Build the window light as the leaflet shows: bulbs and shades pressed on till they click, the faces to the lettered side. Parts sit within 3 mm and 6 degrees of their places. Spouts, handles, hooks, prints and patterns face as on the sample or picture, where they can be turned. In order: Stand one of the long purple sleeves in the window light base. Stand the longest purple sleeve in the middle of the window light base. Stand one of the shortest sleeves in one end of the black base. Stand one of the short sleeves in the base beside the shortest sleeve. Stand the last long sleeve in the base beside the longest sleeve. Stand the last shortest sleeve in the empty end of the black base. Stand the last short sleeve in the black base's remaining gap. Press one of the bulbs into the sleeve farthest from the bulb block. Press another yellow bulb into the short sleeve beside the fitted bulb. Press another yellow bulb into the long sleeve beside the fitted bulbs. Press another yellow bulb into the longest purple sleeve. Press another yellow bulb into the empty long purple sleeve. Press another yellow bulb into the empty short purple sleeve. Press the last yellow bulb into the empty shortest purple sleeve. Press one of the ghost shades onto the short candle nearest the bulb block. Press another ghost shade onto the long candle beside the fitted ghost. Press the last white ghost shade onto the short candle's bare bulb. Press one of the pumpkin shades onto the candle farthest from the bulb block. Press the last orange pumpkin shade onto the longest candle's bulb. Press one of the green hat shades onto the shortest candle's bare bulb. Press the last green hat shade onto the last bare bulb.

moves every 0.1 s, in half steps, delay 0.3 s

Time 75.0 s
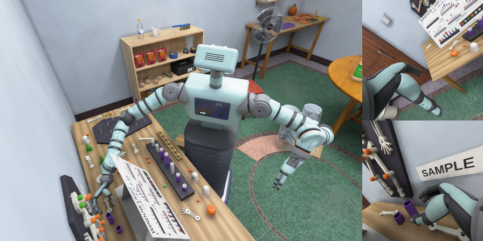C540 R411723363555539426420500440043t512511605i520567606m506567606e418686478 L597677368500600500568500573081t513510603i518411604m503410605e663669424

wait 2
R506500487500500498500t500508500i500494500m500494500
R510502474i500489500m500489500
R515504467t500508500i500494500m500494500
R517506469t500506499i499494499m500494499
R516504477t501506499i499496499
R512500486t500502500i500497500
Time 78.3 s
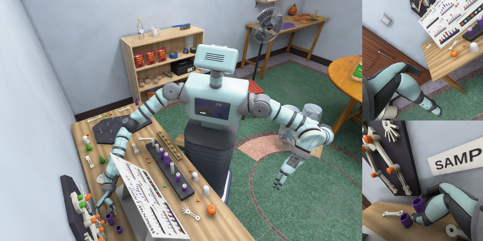C540 R415726353555539426420500440033t513516604i520562605m506562605e424689468 L597677368500600500568500573081t513510603i518411604m503410605e663669424

Rt500501500i500499500m500500501
Rt500507499i499496499m500497499
Rt500499500i500499500m499500500
Rt500506499i499496499m500496499
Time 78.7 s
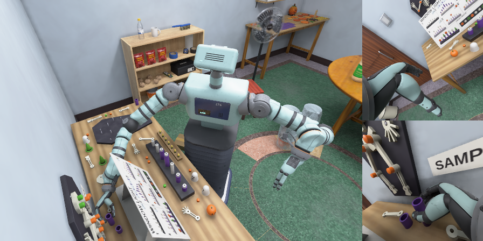C540 R415726352555539426420500440024t513521604i520557605m506558605e424690468 L597677368500600500568500573081t513510603i518411604m503410605e663669424

Rt501512497i499494498m500494498
Rt502517495i499492498m500492497
hold
Rt501516495i499492498m499492498
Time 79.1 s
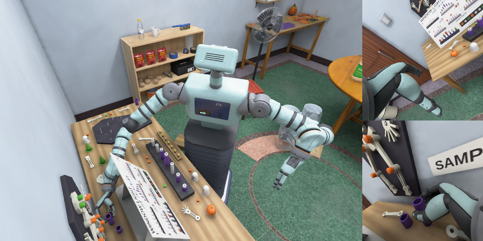C540 R415726352555539426420500440020t513523604i519555605m505556605e424690468 L597677368500600500568500573081t513510603i518411604m503410605e663669424

Rt500513496
Rt500511497i499494498m500493498
Rt500508498i500496499m500495499
Rt500505499i500498500m500497499
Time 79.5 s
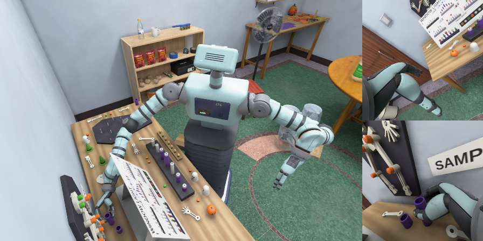C540 R415726352555539426420500440016t513525603i519553605m505556605e424690468 L597677368500600500568500573081t513510603i518411604m503410605e663669424

Rt499503499i500499500
R500494502t499501500i500499500m500499500
R501492504t499501500i500500499
R499488504t500501500i500501500
